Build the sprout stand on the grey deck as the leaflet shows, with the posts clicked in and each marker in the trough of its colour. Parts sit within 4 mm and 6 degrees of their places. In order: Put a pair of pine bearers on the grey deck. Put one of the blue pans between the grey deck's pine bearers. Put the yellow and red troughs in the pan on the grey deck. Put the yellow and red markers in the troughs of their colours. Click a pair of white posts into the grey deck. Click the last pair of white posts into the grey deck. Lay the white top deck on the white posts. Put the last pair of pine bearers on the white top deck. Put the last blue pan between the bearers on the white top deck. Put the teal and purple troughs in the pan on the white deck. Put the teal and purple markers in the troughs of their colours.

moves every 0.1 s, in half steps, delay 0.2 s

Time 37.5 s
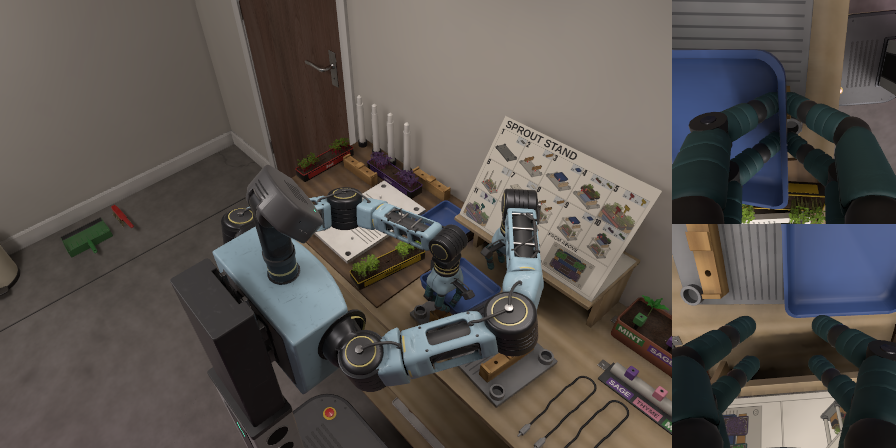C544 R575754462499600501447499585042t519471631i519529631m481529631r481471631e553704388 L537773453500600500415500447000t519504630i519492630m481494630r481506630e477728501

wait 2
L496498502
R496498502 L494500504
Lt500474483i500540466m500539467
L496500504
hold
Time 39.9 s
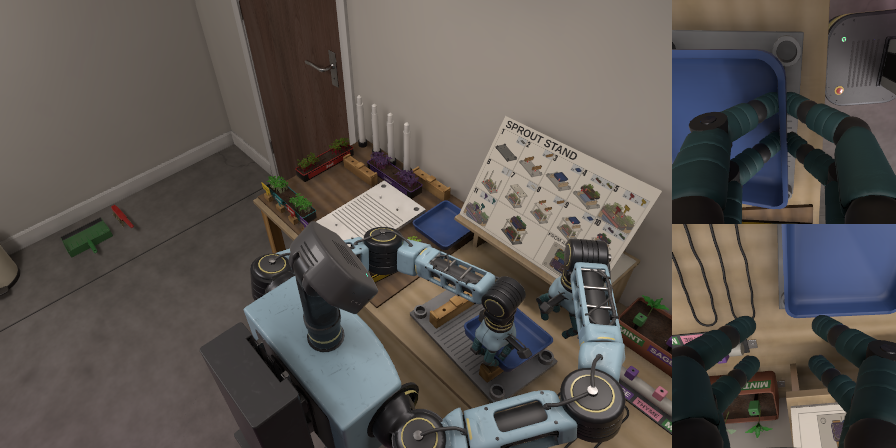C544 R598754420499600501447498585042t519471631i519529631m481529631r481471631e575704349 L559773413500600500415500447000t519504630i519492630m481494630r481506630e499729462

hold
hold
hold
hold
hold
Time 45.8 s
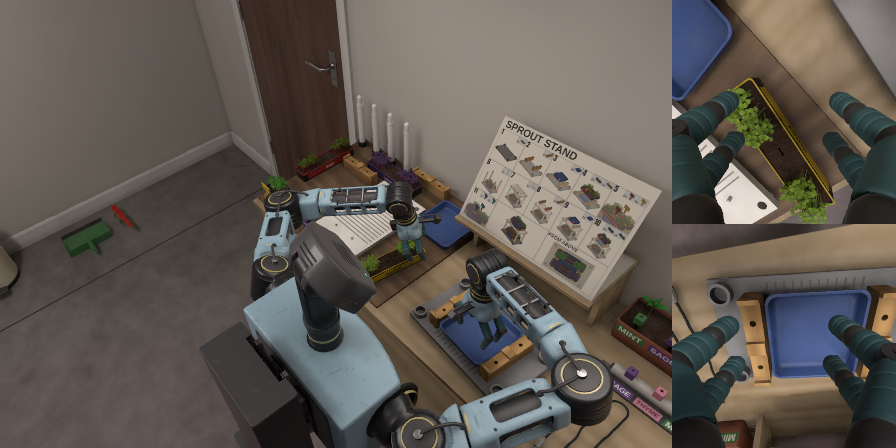C544 R553766428500600500452500588067t519459631i519542631m481541631r481458631e574705354 L525774509523596515492517402067t519542631i519458631m481458631r481542631e436728502

L460480629494454488500
L462480627494454488500
L462480629494454488500
L462480629494454486500
L463482623494456488500e524488501
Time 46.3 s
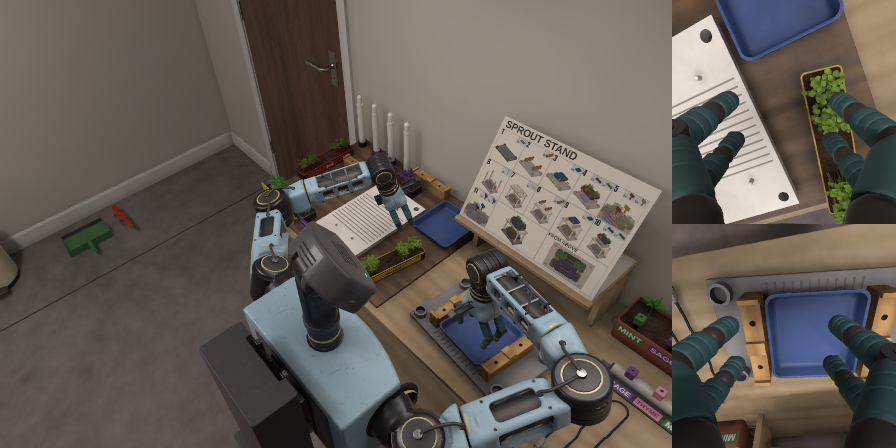C544 R553766428500600500452500588067t519459631i519542631m481541631r481458631e574705354 L516770537526595517526510404067t519542631i519458631m481458631r481542631e430727502

L465482613496460490500
L473486593498468492500
L480488571498476494500
L487492544500484496500
hold
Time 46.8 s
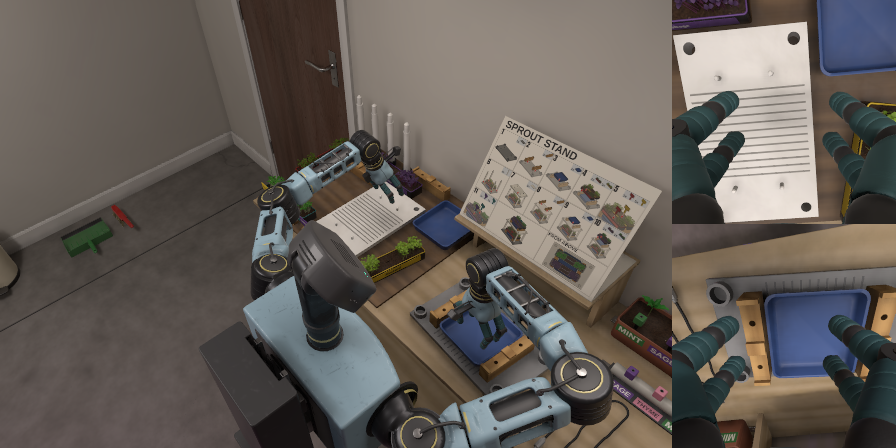C544 R553766428500600500452500588067t519459631i519542631m481541631r481458631e575704354 L509767563528594520555501416067t519542631i519458631m481458631r481542631e435725503

L498496504
hold
hold
hold
hold
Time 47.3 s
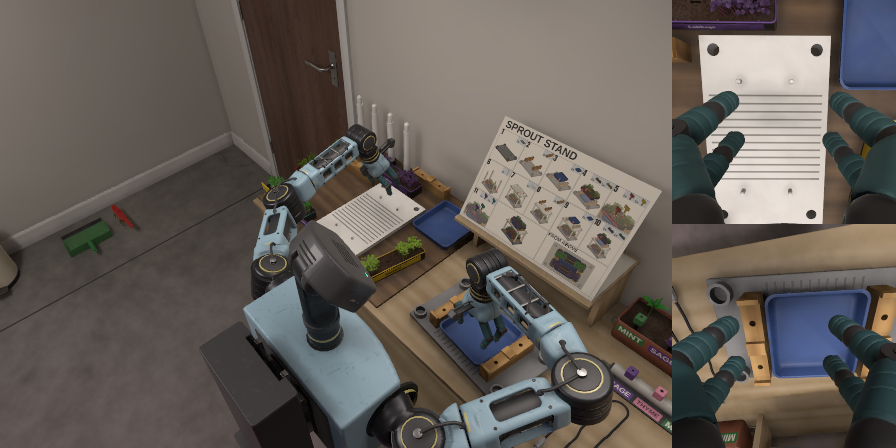C544 R553766428500600500452500588067t519459631i519542631m481541631r481458631e575705354 L507766569528594522560500420067t519542631i519458631m481458631r481542631e438724503

hold
R500500496
R502500496 L502496494
hold
R502500496 L502496494
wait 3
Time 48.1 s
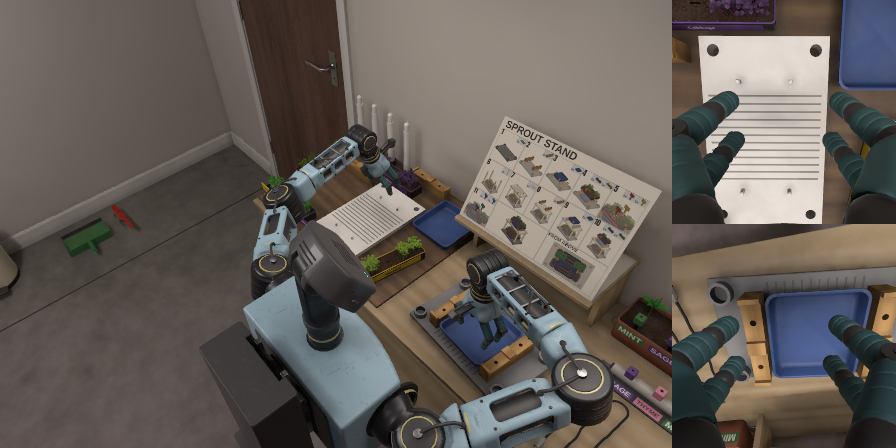C544 R553766427500600500452500588067t519459631i519542631m481541631r481458631e575705354 L508766569528593522560500420067t519542631i519458631m481458631r481542631e438724503

B500501500
B501506500
B502514500
B504524500
B505533500
B506541500
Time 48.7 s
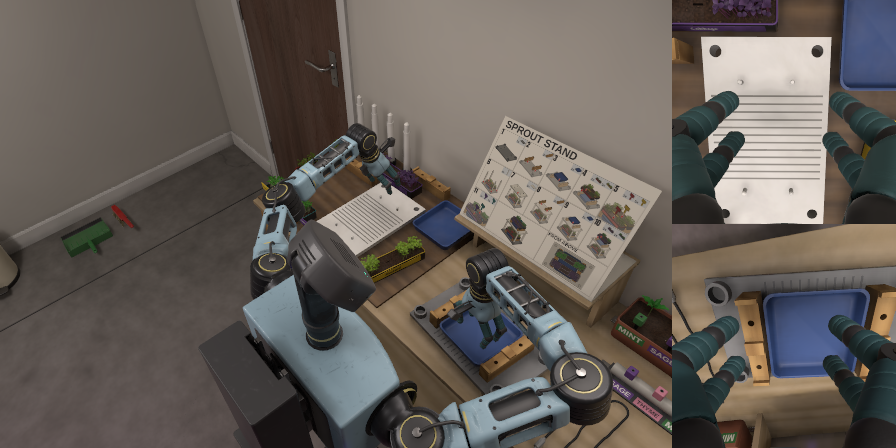C544 R552766430500600500452500588067t519459631i519542631m481541631r481458631e572705359 L507765571528593522560501420067t519542631i519458631m481458631r481542631e436724507

B507548500
B508554500
B509559500
B510563500
B510566500
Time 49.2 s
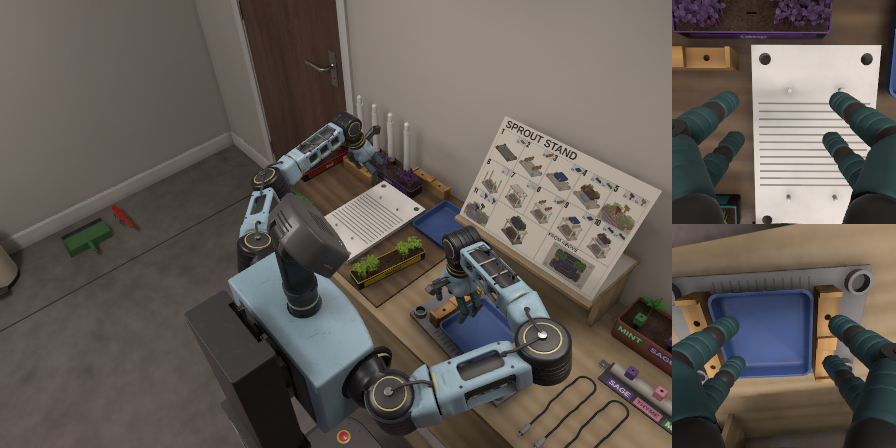C544 R540766451500600500452500588067t519459631i519542631m481541631r481458631e560705381 L495766593528593522560500420067t519542631i519458631m481458631r481542631e423724530

B510567500
B510566501
B510564501
B509561500
B509556500
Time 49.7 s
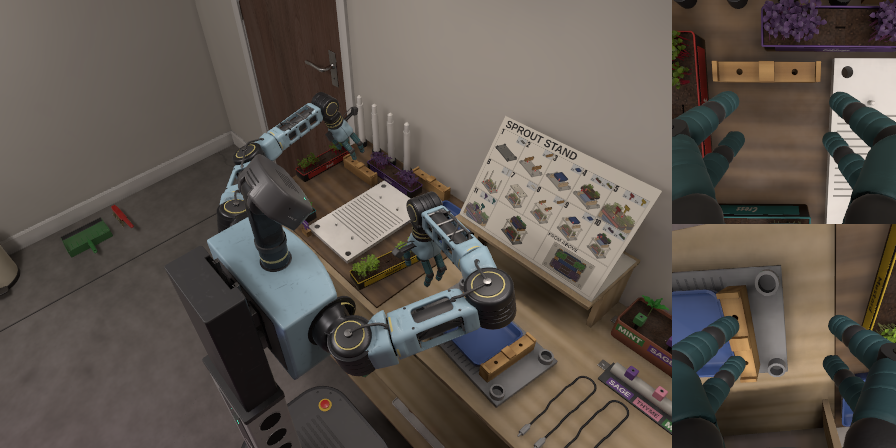C544 R523766482500600500452500588067t519459631i519542631m481541631r481458631e543705412 L477766623528593522560500420067t519542631i519458631m481458631r481542631e406724560

B508551500
B507544500
B505537500
B504528500
B503520500
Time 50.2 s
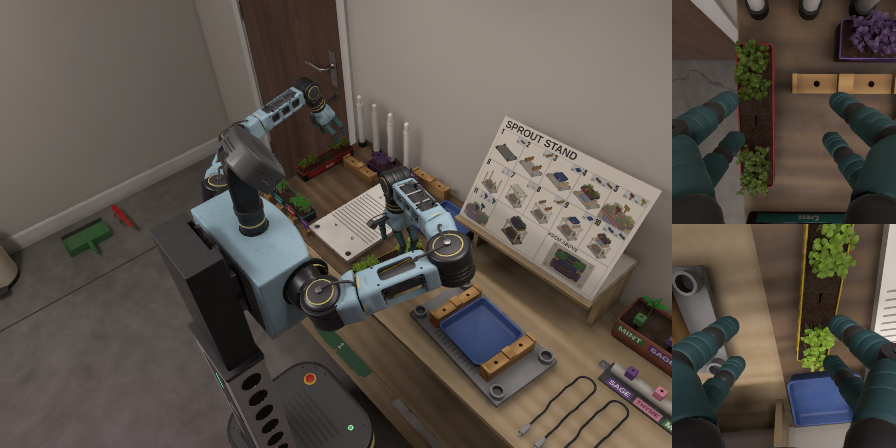C544 R511766505500600500452500588067t519459631i519542631m481541631r481458631e533705431 L466766646528594521560500420067t519542631i519458631m481458631r481542631e396724580

B502510500
hold
hold
hold
hold
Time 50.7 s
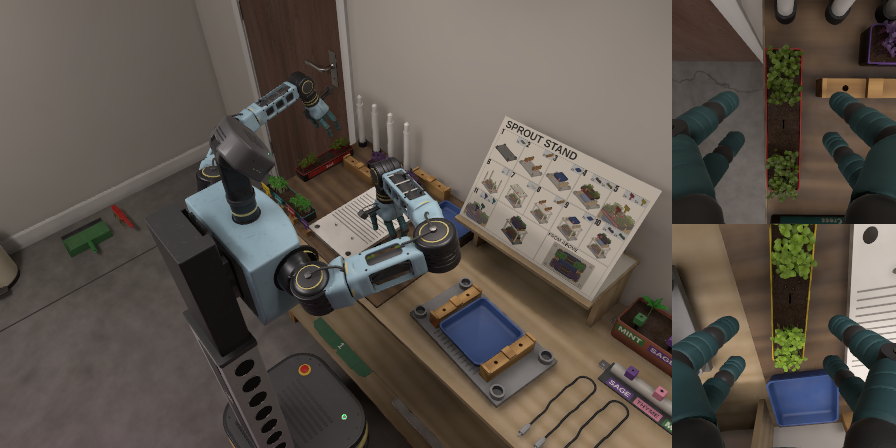C544 R507766513500600500452500588067t519459631i519542631m481541631r481458631e528705439 L461766654528594522560500420067t519542631i519458631m481458631r481542631e391724588

hold
hold
L500498496
hold
hold
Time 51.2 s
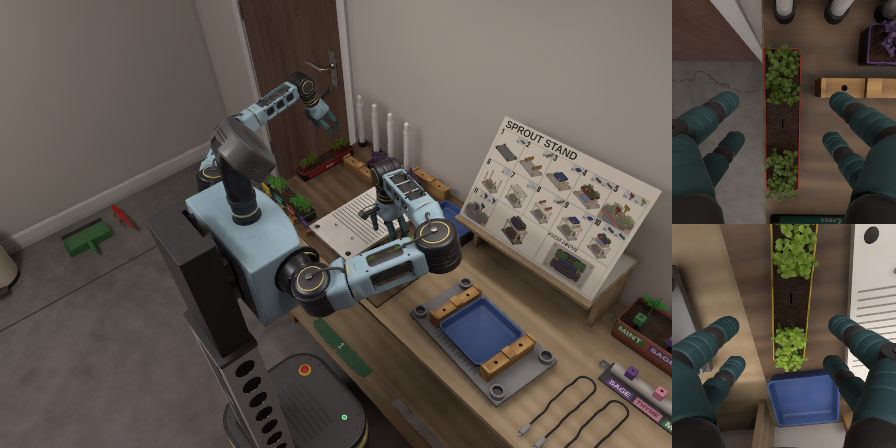C544 R507766512500600500452500588067t519459631i519542631m481541631r481458631e528705439 L461766653528594522560500420067t519542631i519458631m481458631r481542631e392724587

hold
R498502498 L498502496
R492520496 L496516494
R486540496500502500500 L492536492
R478564497 L486558490
